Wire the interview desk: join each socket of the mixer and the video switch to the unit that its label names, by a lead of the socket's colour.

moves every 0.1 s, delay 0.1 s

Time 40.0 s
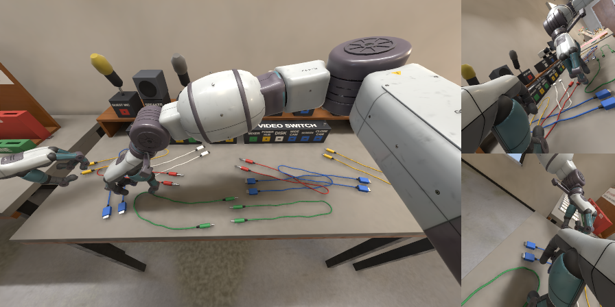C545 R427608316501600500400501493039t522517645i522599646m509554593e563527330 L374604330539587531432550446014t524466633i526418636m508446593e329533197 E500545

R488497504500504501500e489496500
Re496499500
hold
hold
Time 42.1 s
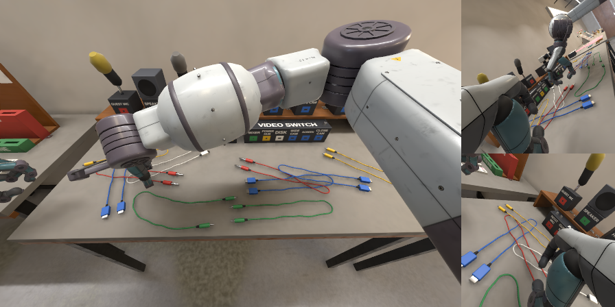C545 R434602328499600500453500589014t524533633i526581635m509554593e557522329 L359592309539587531432550446014t524466633i526418636m508446593e334538174 E500545

R510503509500532498500t500501500i500502500m500500501e476502500
R510505510500533498500e476505500
R510505509500533498500i500501501e477507500
R510507509500532498500e478510500 L500500500
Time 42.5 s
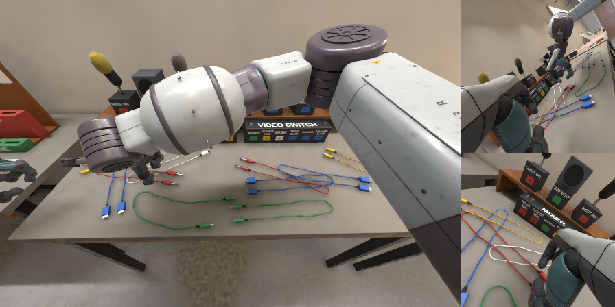C545 R438603332499600500496500600012t524535633i526581635m508554593e549523330 L359593310539587531433550445014t524466633i526418636m508446593e334538174 E500545

R509509508500530498500
R506516506500521499500e485525500
R503522502500511499500e494535501
R502518501500504499500e496528500
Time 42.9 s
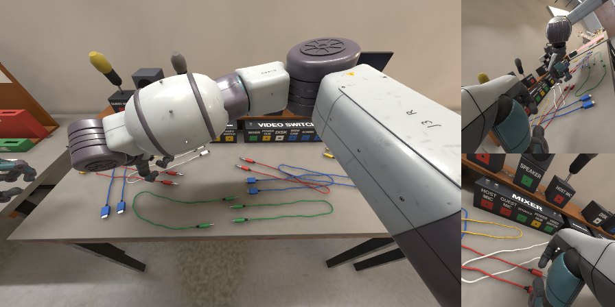C545 R442606335499600500535500594012t524535633i526581636m508554593e543529330 L359592309539587531433550445014t524466633i526418636m508446593e334538173 E500545

hold
hold
hold
hold
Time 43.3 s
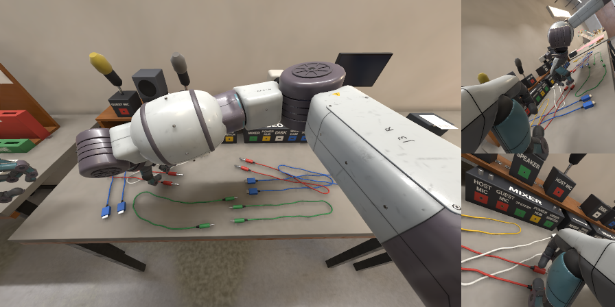C545 R442611335500600500538500592012t524535633i526581636m508554593e542537330 L359593310539587531433550445014t524466633i526418636m508446593e334538174 E500545

hold
hold
L498500499
L497501498
hold
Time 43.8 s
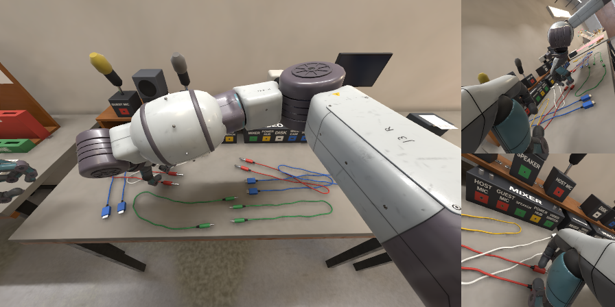C545 R442611335500600500538500592012t524535633i526581636m508554593e542537330 L359593309539587531433550445014t524466633i526418636m508446593e334538174 E500545

hold
hold
R500506508500501500500
R500511516
R500515519500501500500
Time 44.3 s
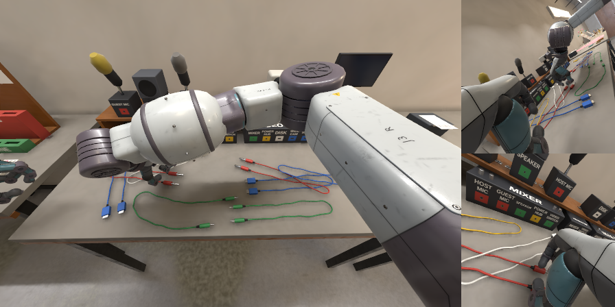C545 R442612336500600500539500592012t524535633i526581636m508554593e542537330 L358593309539587532433550445014t524466633i526418636m508446593e334538173 E500545

R500516515500501500500
R501516508
R500515503e499506500
R500509500
